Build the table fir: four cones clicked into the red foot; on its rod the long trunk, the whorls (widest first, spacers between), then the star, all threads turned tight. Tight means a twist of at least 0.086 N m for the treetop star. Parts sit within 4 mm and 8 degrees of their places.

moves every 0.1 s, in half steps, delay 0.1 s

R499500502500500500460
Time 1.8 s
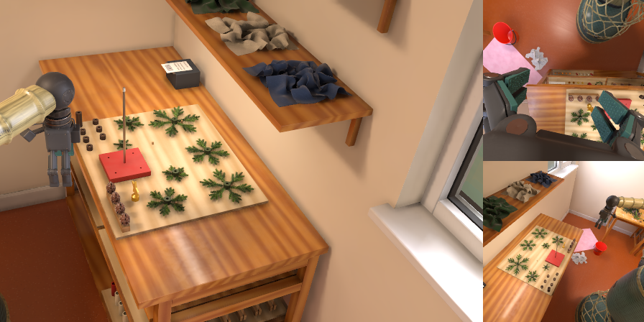C537 R419734533501600500480500598112e355688432

R508508515501492498460
R519522538501478496460
R528532554502462491468
R529534555504450490500
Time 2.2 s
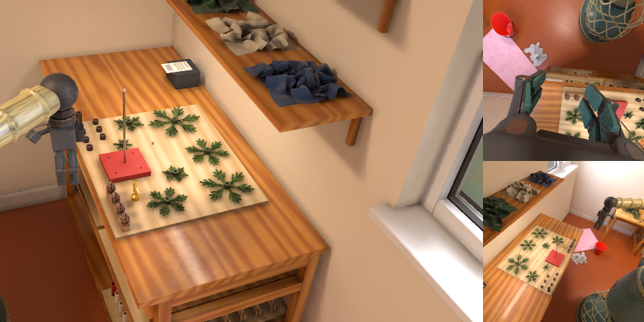C537 R422738538503600501469500595065e358687434

R527530551506442490500e538518515
R526530549509438489500e537526509
R527532551509438489500e536526510
R525530554511440491500e538526515
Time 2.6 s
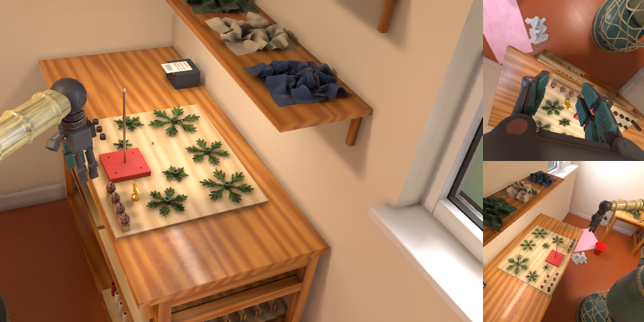C537 R428745549508599508432500573060e366690439

R526532555511440494500e541530514
R529534555511438494500e544530517
R528534554512438495500e544532520
R525534554514438496500e544536520
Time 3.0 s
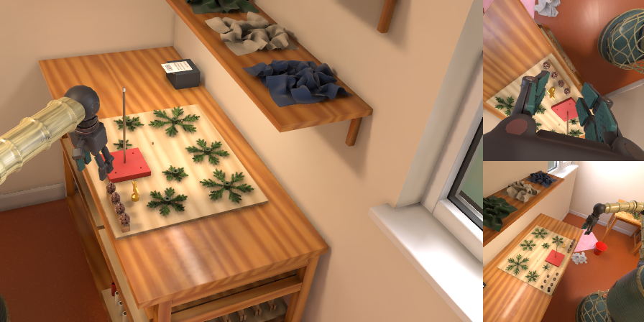C537 R434752561506598518406500535060e375695443

R525532554514440496500e545540521
R525530554515440498500e548540527
R525530554516438500500e550540531
R526532552514440502500e552542538
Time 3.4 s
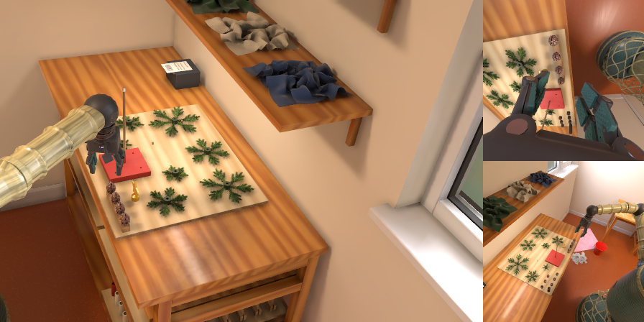C537 R439758573497596528401500490060e386703448

R521536545511448502500e548540537
R515538534509462502500e537536527
R507528519507478501500
R501514508
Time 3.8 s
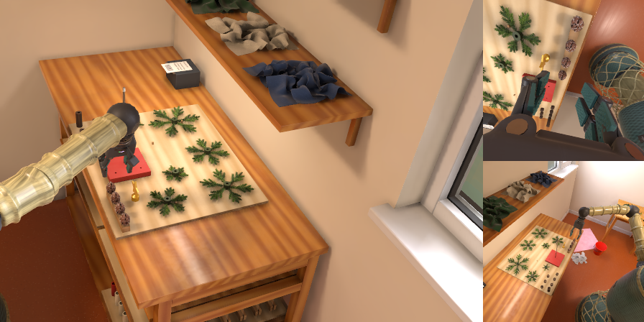C537 R444766581484593532410500456060e396711456

hold
R500498500500500500500
R500498500
R500500500500500500482
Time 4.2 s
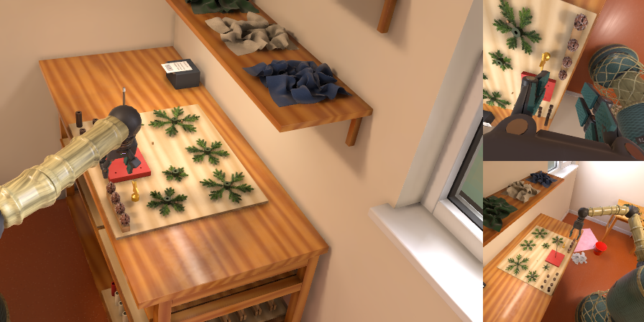C537 R444767582483593533411500455060e397713457

R494514510
R485536529
R479558548500502500500
R473570558e526514534
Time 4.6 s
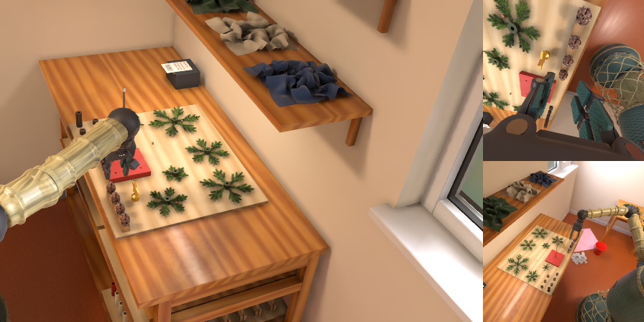C537 R442772586483593533411500455042e398713458

R474566551e525516532
R480556535e519514524
R490536518500502500500e511510512
R496514507e505506504
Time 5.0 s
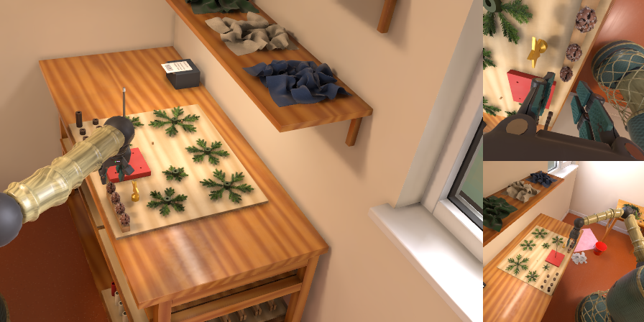C537 R437786595483593533410500456042e403716465

hold
hold
hold
hold
R500524500
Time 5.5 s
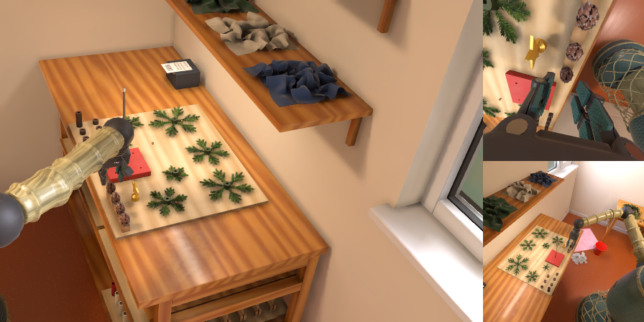C537 R437786596484593533410500456042e404716466

R500550500
R500560500
R498552499e508524499
R497530500e506518500
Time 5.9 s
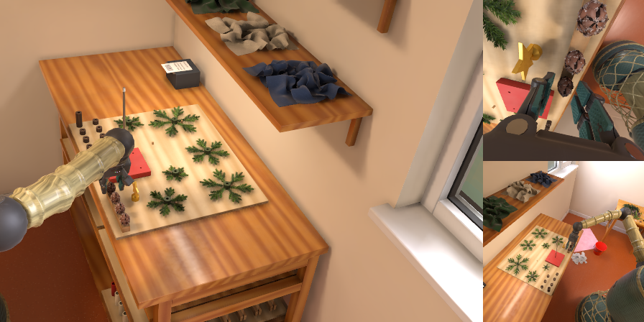C537 R437796596483593533410500456042e405719466

Re501506498
hold
R500498500
R500498500498500499460
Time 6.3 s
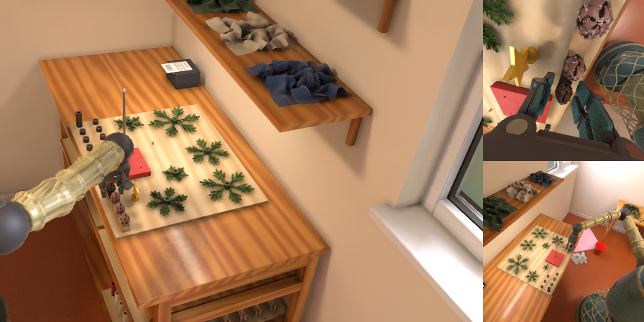C537 R437799596484593533410500456042e406722466

R500498500498500499460
R499500502500500500461
hold
hold
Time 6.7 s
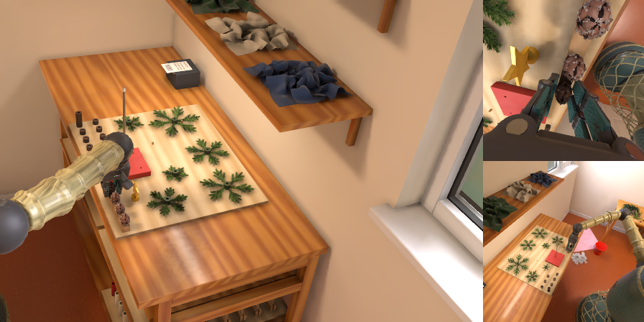C537 R437799595484593533410500456028e406721466

hold
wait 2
R500478500
R500456503
R499456513
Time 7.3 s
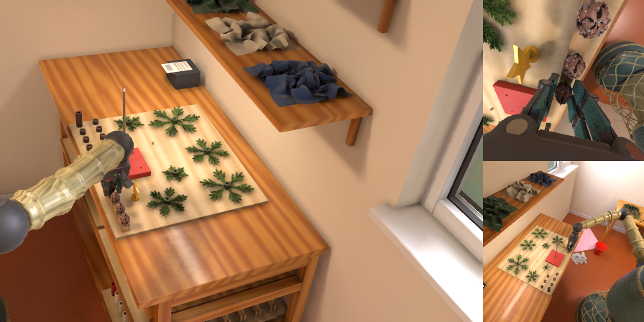C537 R437796595484593533410500456028e405720466

R497474527498502499500e507488522
R498488554498506499500e517488544
R496496577498508499500e526482568
R496496590498508499500e528480578
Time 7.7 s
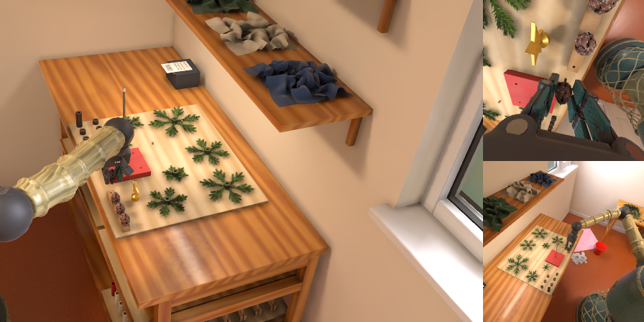C537 R437791604485593532409500459028e407717471

R496496587498508499500e525482578
R495504563498506499500e516488557
R498510538500504497500e511496536
R498508517
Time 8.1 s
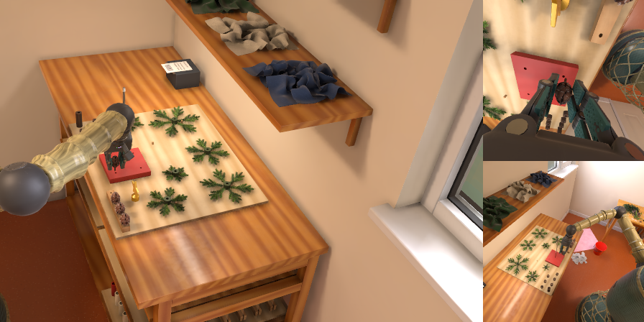C537 R436791620487594531407500463028e412713487

hold
R500500500
hold
hold
R500504500502500501500
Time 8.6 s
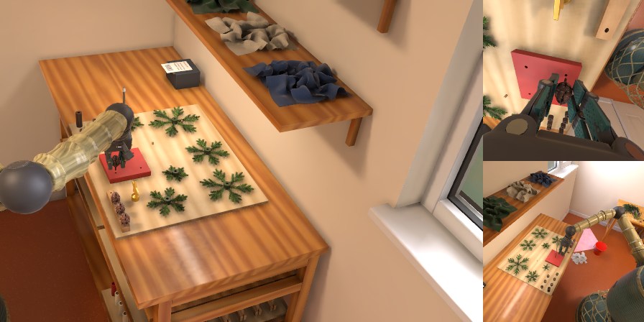C537 R436792621488594532407501464028e412713489

R501508498
R501512498502502501500
R500512500
R499510502
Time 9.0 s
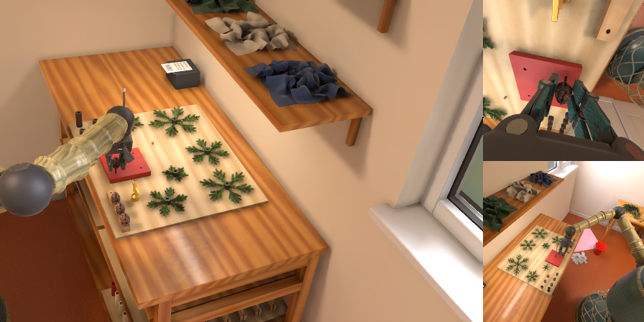C537 R436794621488594533407500464028e413714488

R500510500
R500512500
R500512500
R499510502
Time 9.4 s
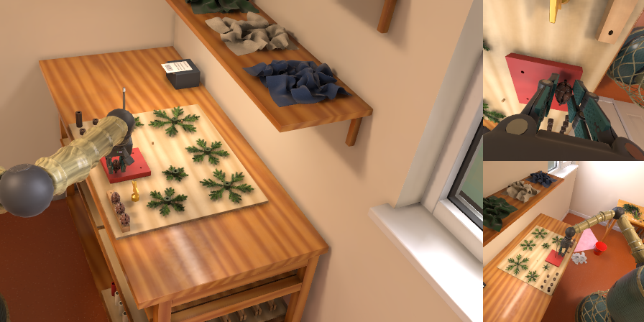C537 R436796621488594533407500464028e413715489

R499510502
R499512502
R500512500
R500510500
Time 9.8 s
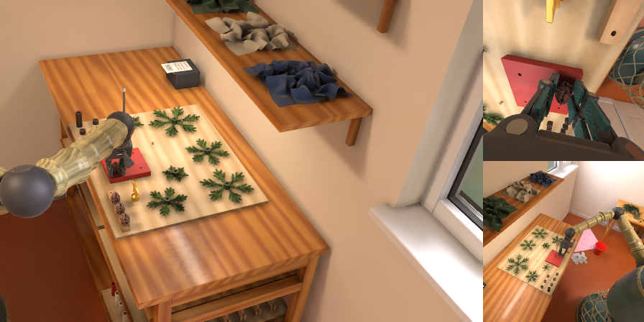C537 R436798621488594533407500464028e413716489

R500516500
R500520500
R500524500
R500528500e506516505
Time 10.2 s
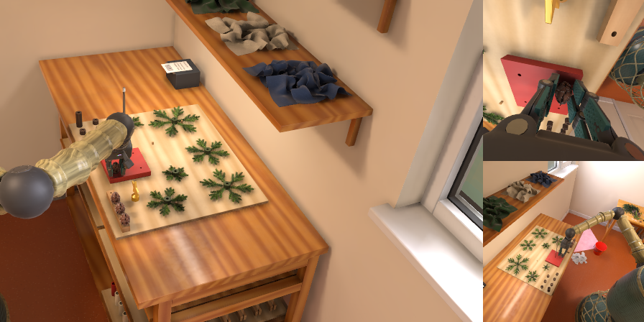C537 R436799621488593534407501464028e413716489

R502502501500500500500
R502500501499500502500
hold
hold
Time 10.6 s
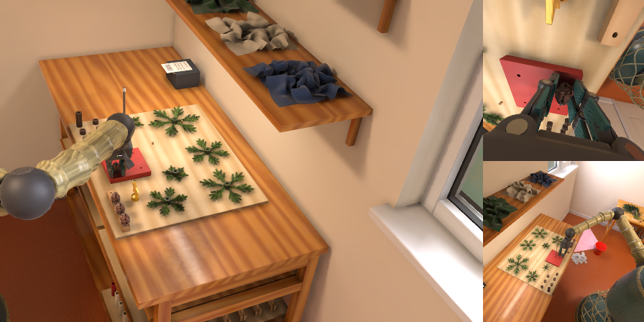C537 R436799621488593533407500464028e413717488

hold
hold
R499498502499500502514
hold
hold
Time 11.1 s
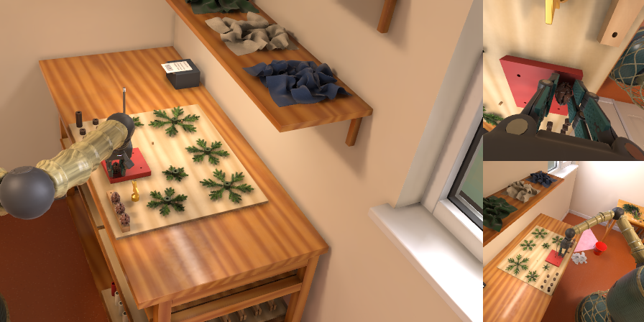C537 R436799621488594533407500464031e413716489

hold
hold
hold
R504472490
R509446478
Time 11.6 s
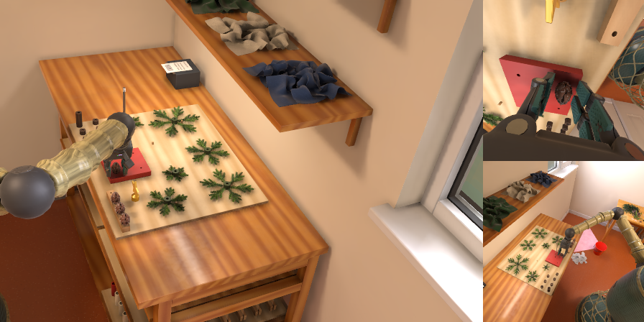C537 R436799621487594533407500464042e414716489

R513434458500496500500
R519442436500494500500
R523454414500494500500e471500427
R525466399e468510418
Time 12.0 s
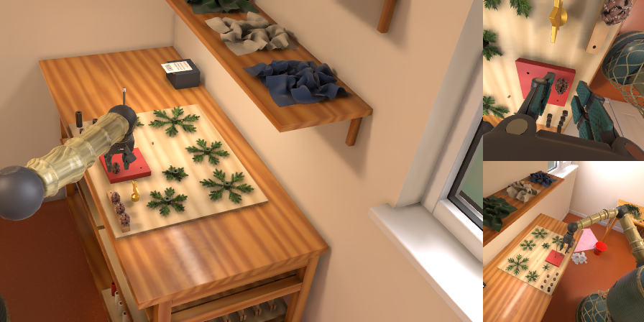C537 R439787612487594533407500462042e409712481

R518482398500494500500e465516416
R509498404502494501500e465520424
R503516430500494503500e477522445
R499528459500494503500
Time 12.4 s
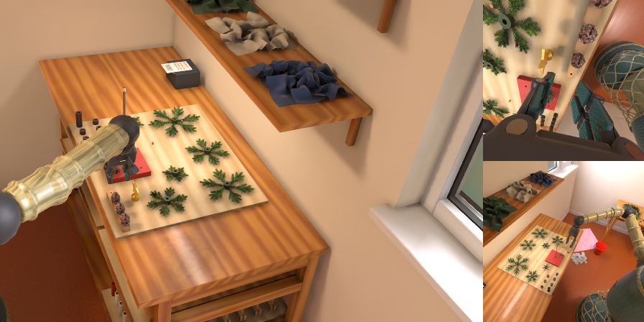C537 R443782590486593533409501459042e402715463

R498522485
R497508497
hold
R499500502
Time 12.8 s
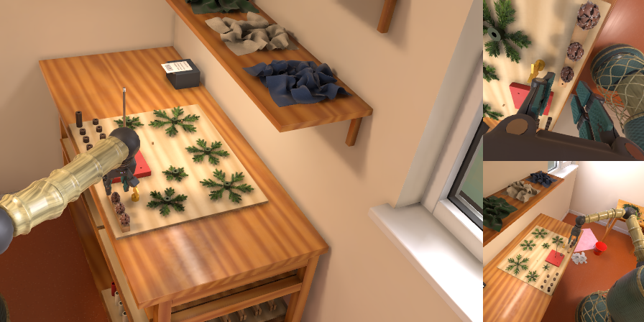C537 R443786585484593533410500456042e400718458

R500506500
R500526500
R498548499
R498558499
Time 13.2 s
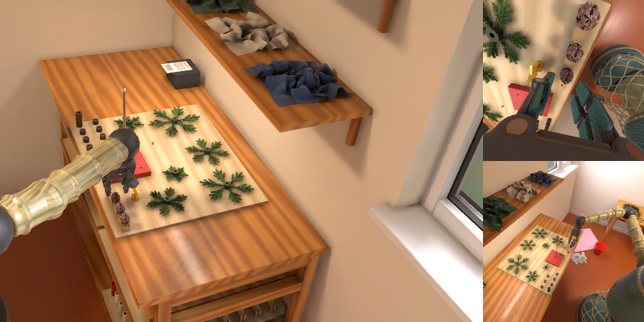C537 R443788585484593533410500456042e400719458

R498554499e507524498
R500530500500500497500e504518498
R500508500
hold
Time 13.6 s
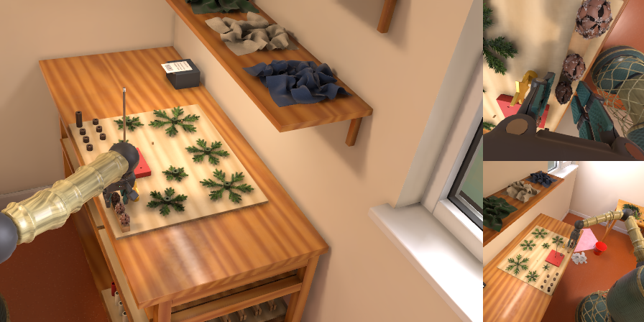C537 R443799584484593533410500456042e402723458

hold
R500500500500500500460
R500500500500500500460
R499500502500500500460
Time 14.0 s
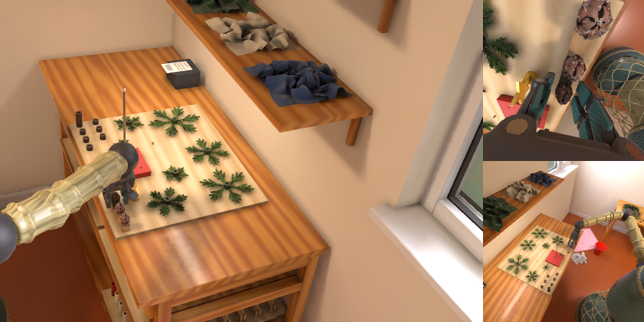C537 R443799584484593533410500456040e402723458

hold
hold
hold
R499472502
R496448505
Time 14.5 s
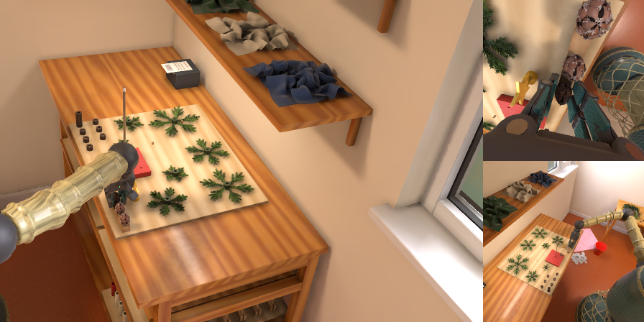C537 R443799584485593533410501456028e402723458

R480446517499506502500
R463460536499516502500
R445476563498526499500e503462527
R433484582498536499500e509454545
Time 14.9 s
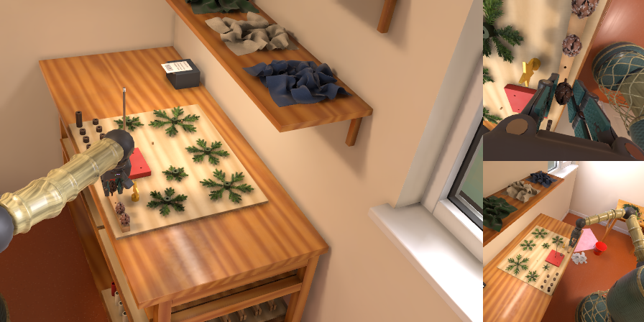C537 R438789588486593533408500461028e400716460

R435492598498540499500e514442569
R447498605500544500500e517436590
R465504613500546500500e520436611
R480506616500546500500e518438625
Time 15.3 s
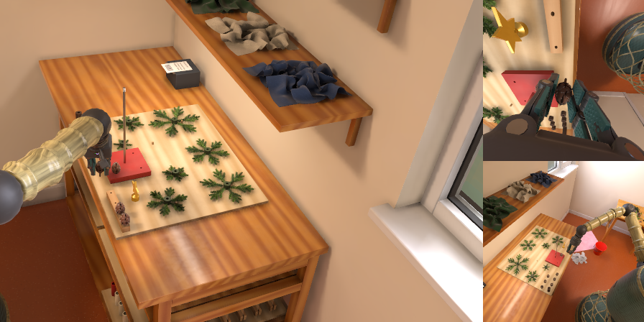C537 R425787608497594535400500490028e403704474

R499506619500544500500e516444634
R511506611500540500500e510454628
R517514584501532498500e506472602
R515520553501522498500e504488568
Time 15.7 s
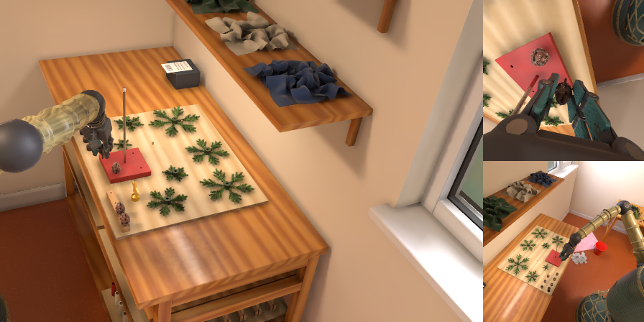C537 R424789633507594533403499523028e406692502

R509514524e502498534
Re501500508
hold
R500498500
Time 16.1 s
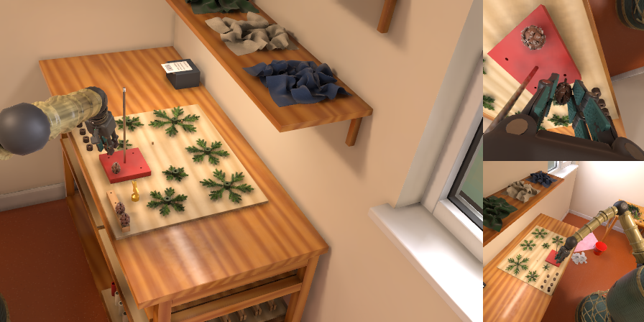C537 R425792640511594532405500532028e407691512

hold
R503506500501502498500
R503508497
R503506497
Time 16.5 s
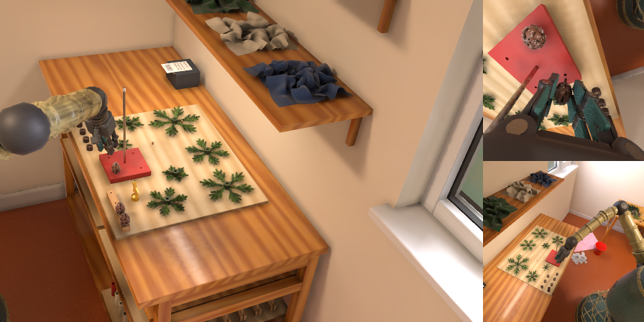C537 R426792640511594533405500532028e407691512

hold
hold
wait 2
R500502500
R498504499
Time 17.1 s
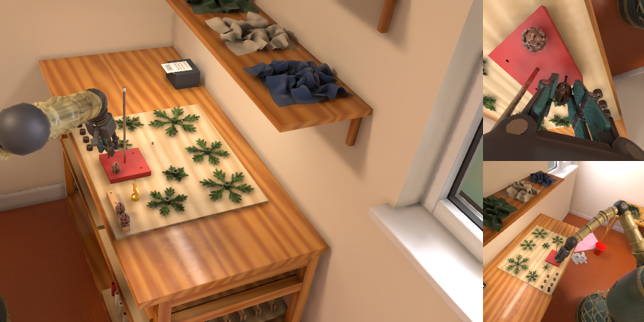C537 R426793640512594533406500533028e407691511

R497508500
R499510502
R500512500
R500512500
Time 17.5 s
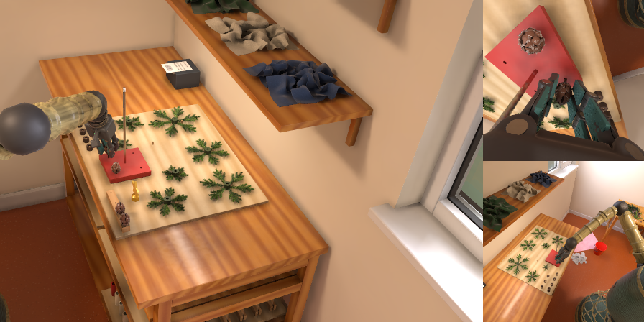C537 R426795640512594533406500533028e407691512

R500512500e505512497
R500512500e507512498
R500512500e504508501
R500510500e502502501
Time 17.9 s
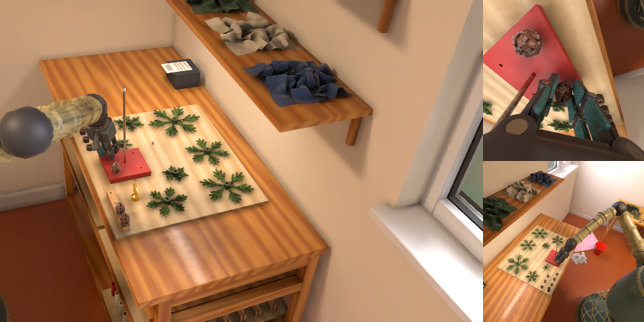C537 R426798640511594533405500533028e408693512

R499510502e502502501
R500510500e503502503
R500514500e503504503
R500518500e505506504
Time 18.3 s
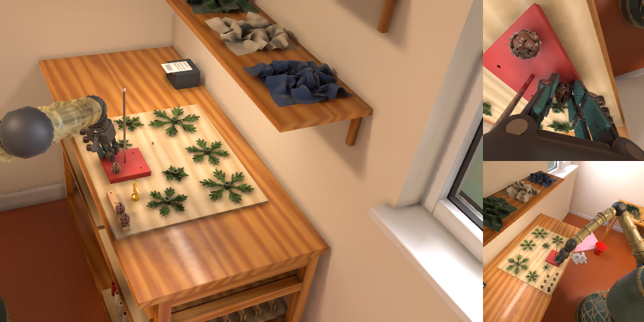C537 R426799640512593534406500533028e409693512

R500522500e505508507
R500524500e506510505
R502502501500500500500
R502500501499500502500
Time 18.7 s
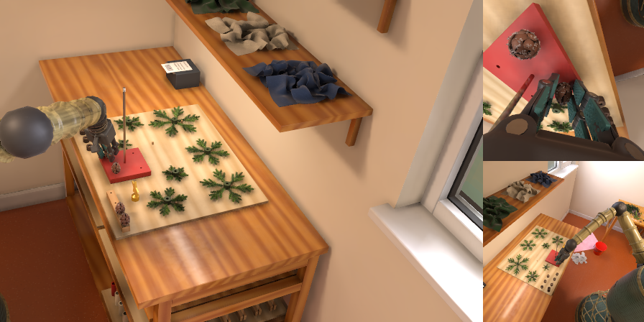C537 R426799640513593534405501533028e409694512

hold
hold
hold
hold
R501500498500500500514
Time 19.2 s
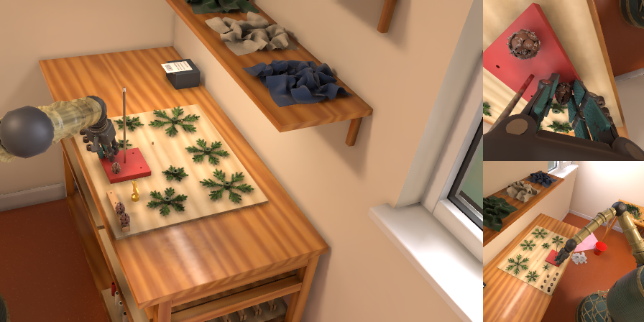C537 R426799640512593533405500533028e409693513

hold
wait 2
R499500502
hold
hold
